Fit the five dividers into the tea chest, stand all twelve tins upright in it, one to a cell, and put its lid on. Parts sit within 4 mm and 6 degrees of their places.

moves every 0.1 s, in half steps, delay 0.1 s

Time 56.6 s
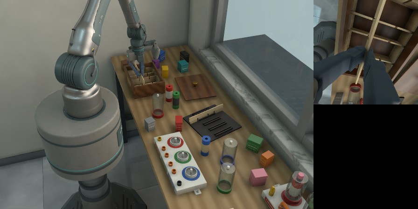C539 R476732603503600500595497531003e455584562

R501510496506500502500
R499514497
R497518497
R497520497
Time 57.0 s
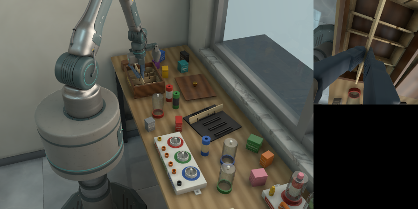C539 R477735603502600502595497531003e457586563

R498518499
R498512499
R499508497
R499502497
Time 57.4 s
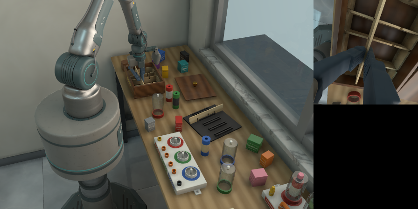C539 R477738603502600503595497531003e457588564

R499500497
hold
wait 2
R498502499
R498508499
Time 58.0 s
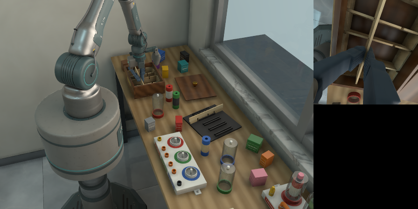C539 R477739603502600503595497531003e457589565

R499510497
R499508497
R499504497498500499500
R499504497496500499500
